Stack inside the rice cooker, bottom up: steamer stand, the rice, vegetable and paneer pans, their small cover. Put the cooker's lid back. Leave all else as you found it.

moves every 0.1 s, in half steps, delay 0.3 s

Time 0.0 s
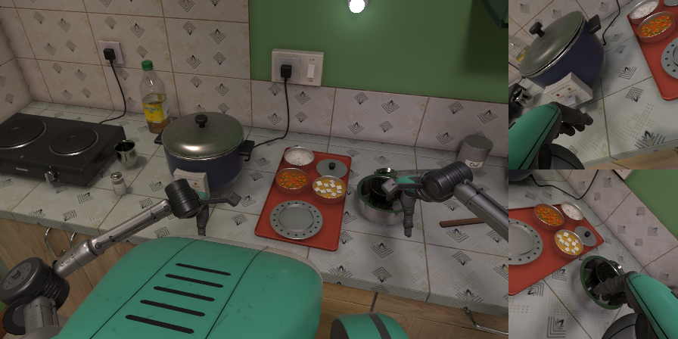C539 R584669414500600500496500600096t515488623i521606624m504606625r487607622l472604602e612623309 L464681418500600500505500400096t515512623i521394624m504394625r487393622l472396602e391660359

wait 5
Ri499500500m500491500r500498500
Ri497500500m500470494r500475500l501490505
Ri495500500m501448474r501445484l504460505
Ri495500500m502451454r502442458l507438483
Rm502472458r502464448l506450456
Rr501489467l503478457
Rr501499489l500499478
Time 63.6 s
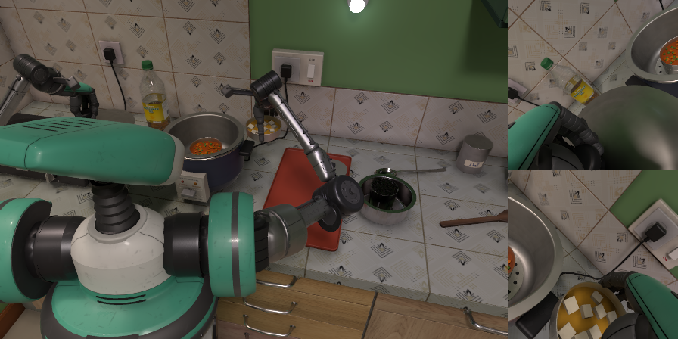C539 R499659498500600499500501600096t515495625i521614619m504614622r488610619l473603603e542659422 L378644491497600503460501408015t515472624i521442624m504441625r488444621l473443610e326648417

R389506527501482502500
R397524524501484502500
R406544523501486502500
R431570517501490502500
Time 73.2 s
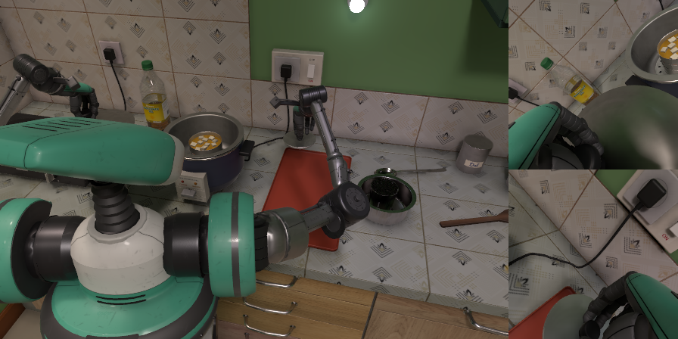C539 R531675514500600500495500600015t515531624i521561626m503562625r487555622l472556609e548661414 L378644491497600502460501408015t515472624i521442624m504441625r488444621l473443610e326648417

R425452495500492500500
R408456494500492500500
R393464495500490503500
R388476494500492503500
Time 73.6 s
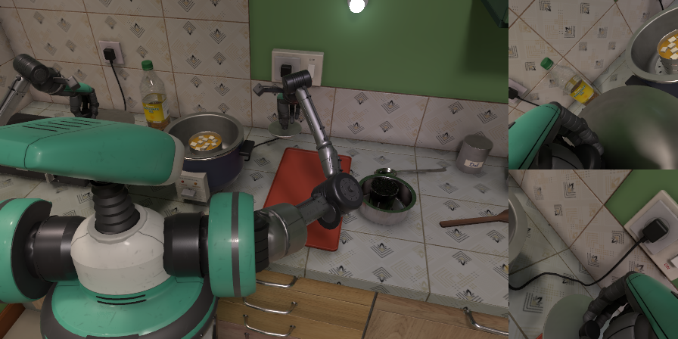C539 R518665513501600500490500600015t515531624i521561626m503562625r487554622l472556609e544658420 L378644491497600502460501408015t515472624i521442624m504441625r488444621l473443610e326648417

R387488492500492500500
R387496492500492500500
R388500494500492500500
R388502494501492502500
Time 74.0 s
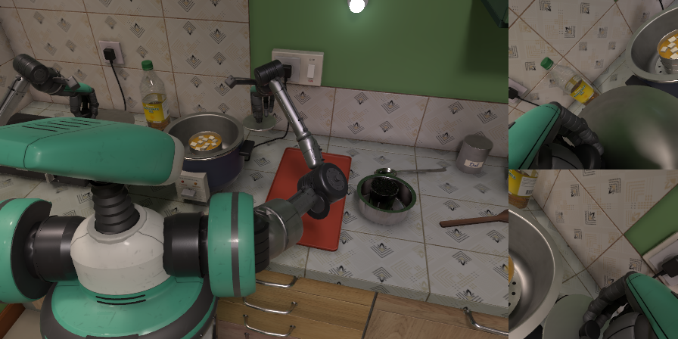C539 R495660513500600500484500599015t515531624i521561626m503562625r487554622l472556609e536657428 L378644491497600502460501408015t515472624i521442624m504441625r488444621l473443610e326648417

R387502492500492500500e448494530
R391506492500492500500
R408524494500494500500
R430546495501496502500
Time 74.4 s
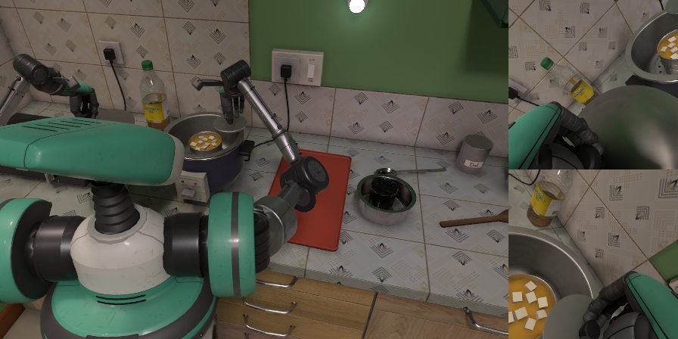C539 R472661512500600500478500598015t515531624i521561626m503562625r487554622l472556609e525657435 L378644491497600502460501408015t515472624i521442624m504441625r488444621l473443610e326648417

R462554498t502512497m501495498
R486546498501498502500
R500526497
hold
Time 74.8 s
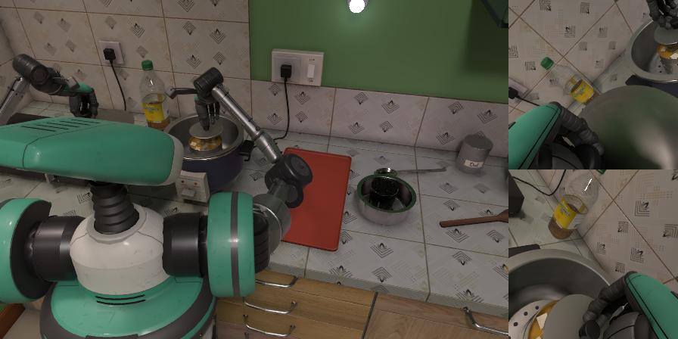C539 R457668511500600500475500597015t515531624i521561626m504562625r487554622l472556609e518660437 L378644491497600502460501408015t515472624i521442624m504441625r488444621l473443610e326648417

R500498500
R500498500
R500500500
R500508500
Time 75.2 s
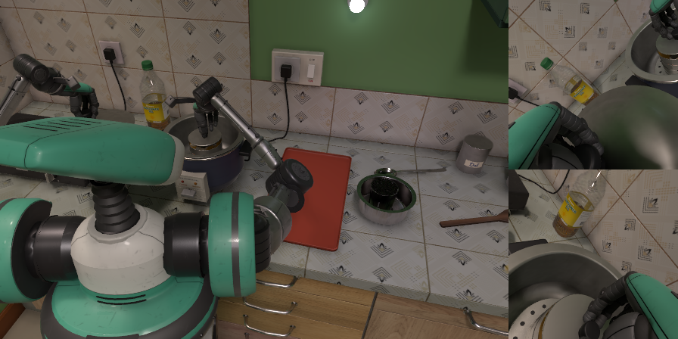C539 R457672511500600500475500597015t515530624i521560626m504561625r487554622l472556609e519662436 L378644491497600503460501408015t515472624i521442624m504441625r488444621l473443610e326648417

R500516500
R500520500
R500518500t501510498i500493498m500497499
R500512500t500503499i500497499m500499499
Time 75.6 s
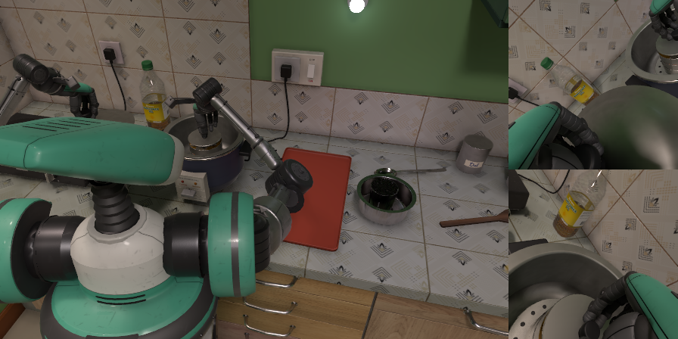C539 R457674511500600500475500597015t515530624i521560626m504561625r487554622l472556609e519663436 L378644491497600502460501408015t515472624i521442624m504441625r488444621l473443610e326648417

R500506500t500499500i500501500m500501500r500501500l500501500
R500502500t500499500i500502500r500502500l500502500
Rt500499500i500502500m500502500r500503500l500503500
Rt500498500i500503500m500503500r500503500l500503500
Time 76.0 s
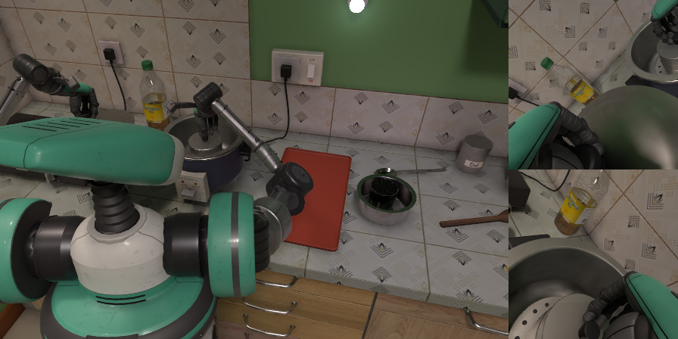C539 R457676512500600500475500597018t515529624i521561626m504562625r487555622l472557609e519664435 L378644491497600503460501408015t515472624i521442624m504441625r488444621l473443610e326648417

Rt500494500i500507500m500506500r500507500l500507500
Rt500492500i500510500m500509500r500514500l500514500
Rt500495500
Rr500509500l500509500
Ri500501500
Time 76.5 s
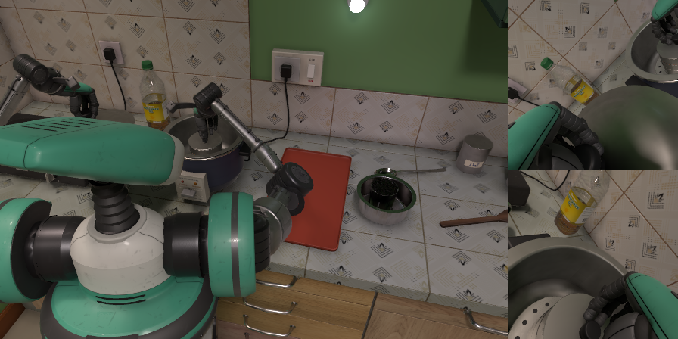C539 R457677512500600500475500597027t515525624i521567626m504567625r487561622l472563609e519665435 L378644491497600502460501408015t515472624i521442624m504441625r488444621l473443610e326648417

R502494499
R502472499
R508446497 L504498499
R530430494500504500500 L523500505
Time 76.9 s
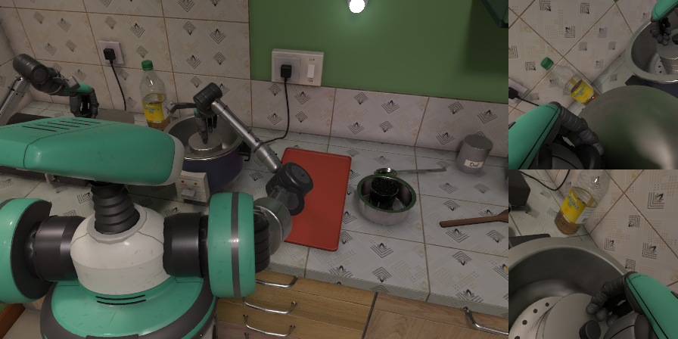C539 R457676512500600500475500597036t515521624i521573626m504573625r487573622l472575609e519664435 L378644491497600503460501408015t515472624i521442624m504441625r488444621l473443610e326648417

R559432490499506498500 L550502511501500502500
R591454487500510500500e553480482 L581504521
R612480484500512500500 L602506526502500503500
R622498482500512500500 L613506528502502503500
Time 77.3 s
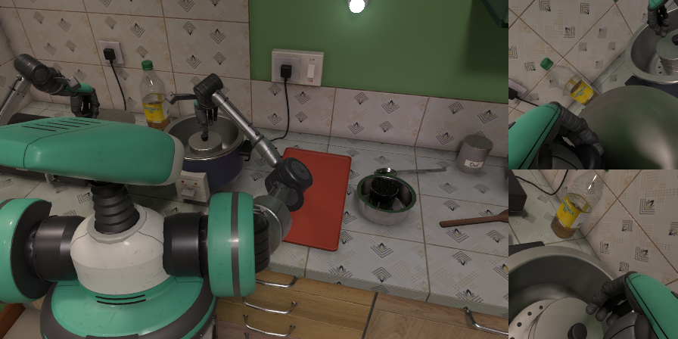C539 R461666511500600500477500597036t515521624i521573626m504573625r487573622l472575609e521659436 L381644492497600503460501408015t515472624i521442624m504441625r488444621l473443610e329648420

R619500481500512500500 L613506528502502503500
R617498481500512500500 L611506529
R617498481499512498500 L609508528504500502500
R618498483497512500500 L610506530
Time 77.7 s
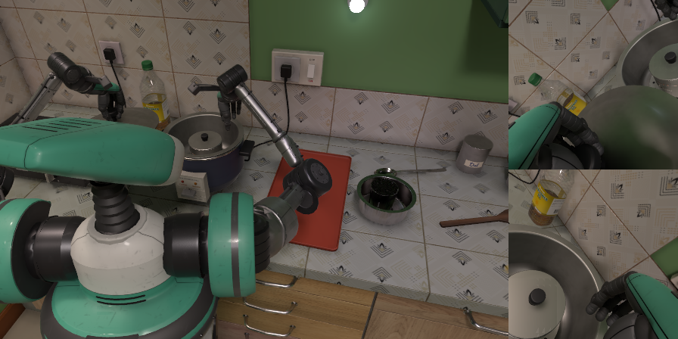C539 R483662507500600501484500599036t515521624i521573626m504573625r487573622l472575609e535659428 L401646497495600503459501409015t515472624i521442624m504441625r488444621l473443610e342647431

R618498483497512500500 L611508529502500503500e582478532
R618498483500514500500 L613508528
R618498483500514500500e547484442 L611508529504500502500
R615498482500512500500 L611508529504502502500
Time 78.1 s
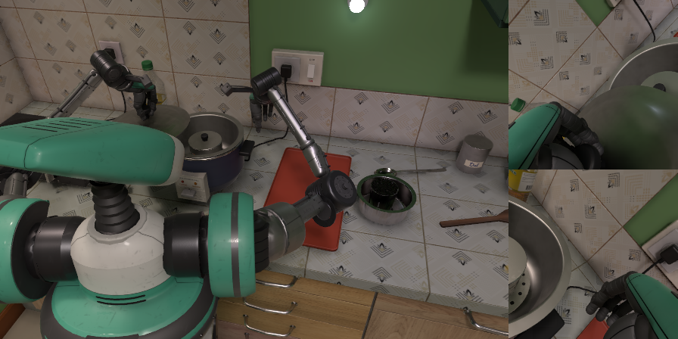C539 R506661503500600500493500600036t515521624i521573626m504573625r487573622l472575609e546659417 L424648503493600505459501409015t515472624i521442625m504441625r488444621l473443610e359644439

R610496483499512498500 L606512528
R586498486499508498500 L587532522
R560498492500506500500 L560550516503500500500
R528500495 L530556511
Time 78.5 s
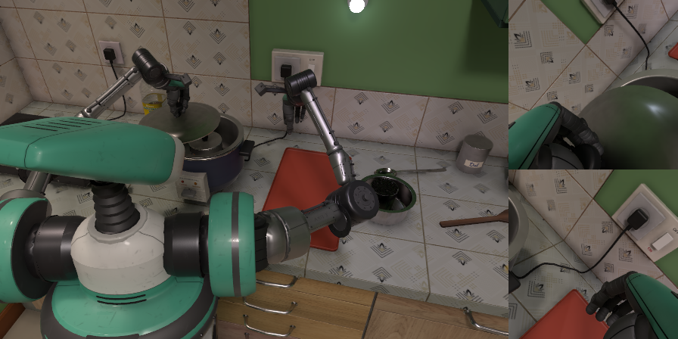C539 R530661500500600500502500600036t515521624i521573626m504573625r487573622l472575609e555656406 L447650509491599506458501409015t515472624i521442625m504441625r488444621l473443610e379639443

L508544504
L497530500
L497520500t497490498m500508496r500504498
R500498500 L500512497t499497499m500503499r500501499
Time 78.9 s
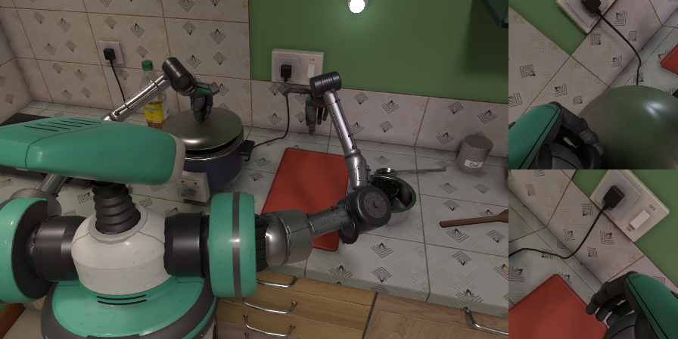C539 R541661498500600500505500600036t515521624i521573626m504573625r487573622l472575609e557655403 L458659512490599507458502409015t515472624i521442625m504441625r488444621l473443610e385643443

L502506499t500500499i500499500m500499500r500499500l500499500
Lt500501500i500498500m501499500r500498500l500498500
L498502501t500502500i500497500m500498500r500498500l500497500
Lt500502500i500496500m500497500r500497500l500497500
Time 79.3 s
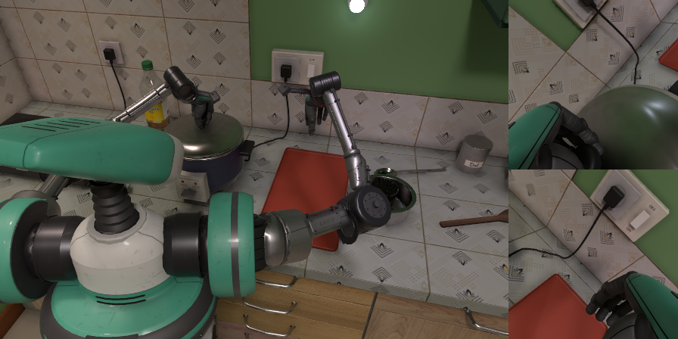C539 R541661498500600500505500600036t515521624i521573626m504573625r487573622l472575609e557655403 L458663511491599507458503409016t515473624i521442625m504440625r487444621l473443610e384645443

Lt499506500i500491501m500492500r500494500l500493500
Lt499513500i500482501m500486500r501487500l500485500
Lt500518500i500475500m500484500r501483501l499484501
Lt500517500i500471498m500483500r500479501l500478499
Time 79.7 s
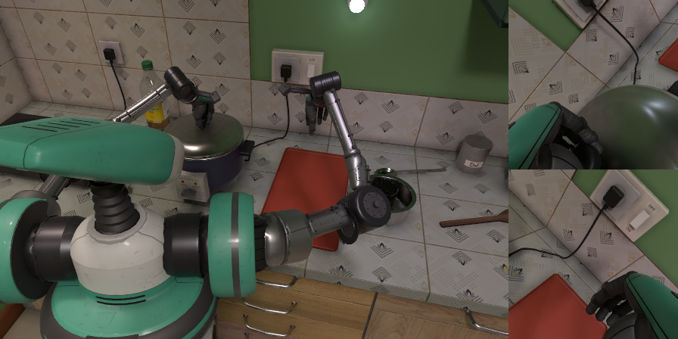C539 R541661498500600500505500600036t515521624i521573626m504573625r487573622l472575609e557655403 L458663512491599507458503409021t515474623i521440624m504437625r487441621l473439610e384645443

Lt500509500i500484499m500487500r500483500l501486499
L500496500t500502501i500498501
Li500505502
L499494498l500499500
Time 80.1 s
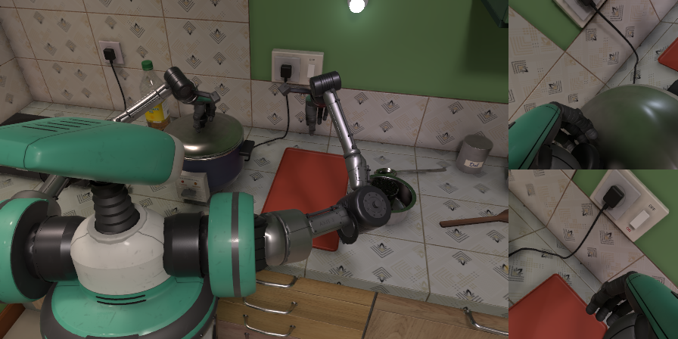C539 R541661498500600500505500600036t515521624i521573626m504573625r487573622l472575609e557655403 L458664512491599507458502409066t515494624i521409624m504417625r488419622l472416610e384645443

L499492498
L500476500l499498500
L500458497
L492440486498500497500
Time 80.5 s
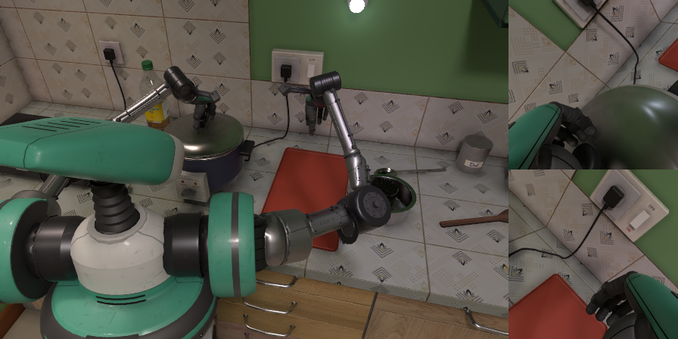C539 R541661498500600500505500600036t515521624i521573626m504573625r487573622l472575609e557655403 L458663512491599507458502409067t515494625i521412626m504412625r488412622l473412609e384644443

L485432472495500493500t500504500i500496500m500496501r500496500l500496499e483470500
L473440455493500490500t500508500i500493500m500492501r500492500l500493497
L467454443492500489500m500493500
L468470449491500491500
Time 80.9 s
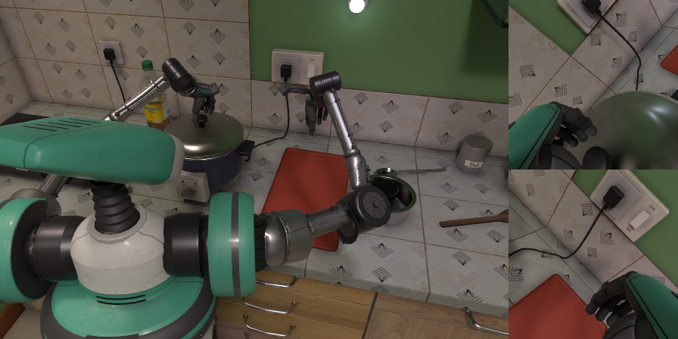C539 R541661498500600500505500600036t515521624i521573626m504573625r487573622l472575609e557655403 L457654510492600506458502409067t515494625i521412626m504412625r488412622l472410609e384640443

L479480463493500493500
L492490481
hold
hold
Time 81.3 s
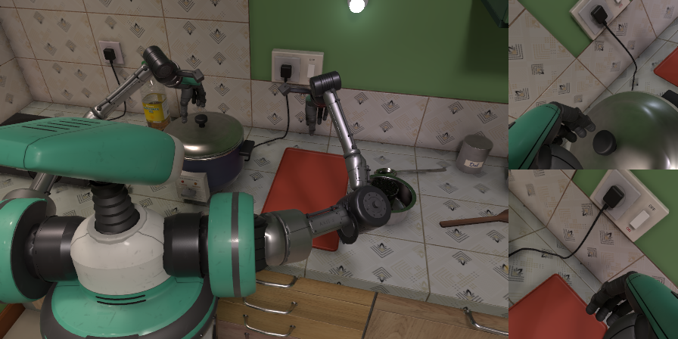C539 R541661498500600500505500600036t515521624i521573626m504573625r487573622l472575609e557655403 L451645500499600501458501409082t515502625i521405626m504404625r488404622l473406607e376640442

hold
hold
hold
hold
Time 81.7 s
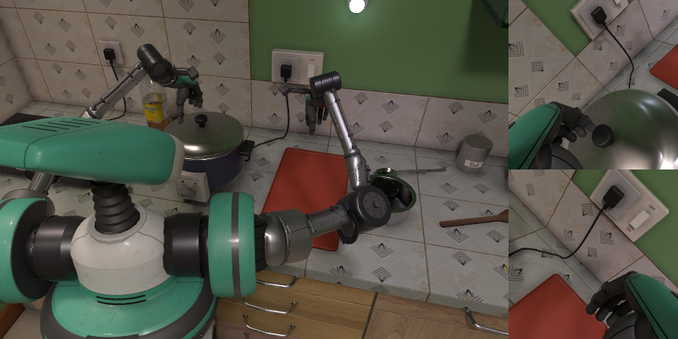C539 R541661498500600500505500600036t515521624i521573626m504573625r487573622l472575609e557655403 L451645498500600500458500409082t515502625i521405626m504404625r488404622l473405607e375640442

hold
hold
hold
hold
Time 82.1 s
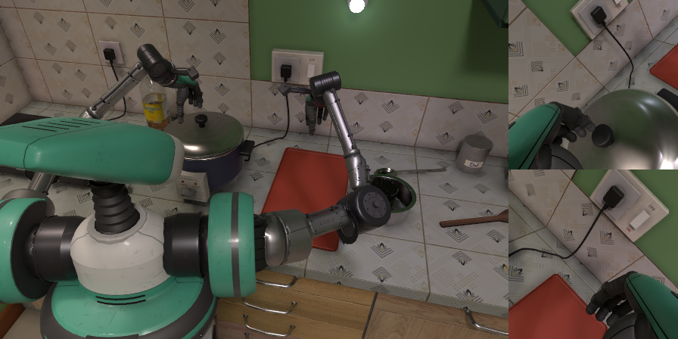C539 R541661498500600500505500600036t515521624i521573626m504573625r487573622l472575609e557655403 L451645498500600500458500409082t515502625i521405626m504404625r488404622l473405607e375640442

hold
hold
hold
hold
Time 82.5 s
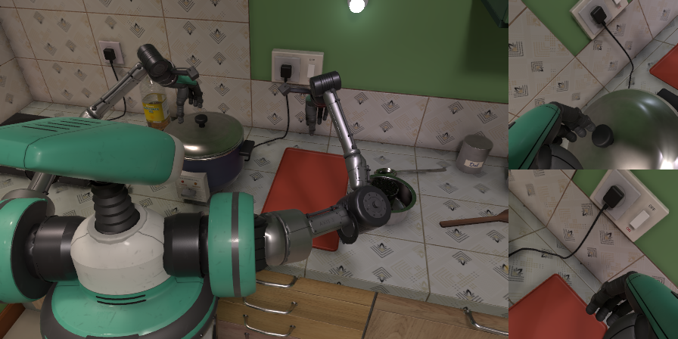C539 R541661498500600500505500600036t515521624i521573626m504573625r487573622l472575609e557655403 L451645498500600500458500409082t515502625i521405626m504404625r488404622l473405607e375640442

done
